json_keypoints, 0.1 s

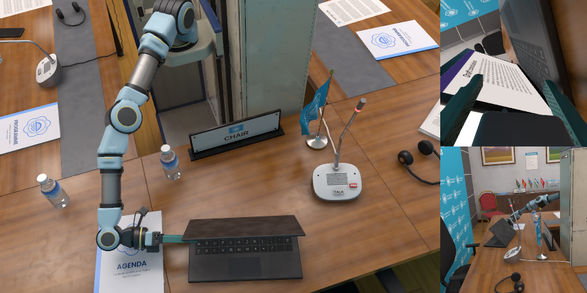R 810 -276 814, 26 95 -17, -47 -3 -88, 79. Camera 1303 -262 1893, -59 12 -80, 29 95 -7
{"arm": {"points": [778.4, -389.9, 835.1, 833.0, -274.4, 857.8, 786.7, -277.6, 770.6]}}

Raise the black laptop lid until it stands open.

{"arm": {"points": [772.7, -386.5, 837.9, 833.3, -272.2, 851.1, 774.4, -275.5, 770.4]}}
